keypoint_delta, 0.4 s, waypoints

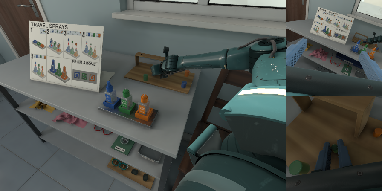R 73 404 682, -25 63 74, 95 0 32, 15. L -441 147 -56, 6 7 100, 100 -3 -6, 110. Base. Head -41 40. Camera 431, 0 64 77, 100 0 0

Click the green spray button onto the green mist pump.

R500495496515500505486500495 B500500500
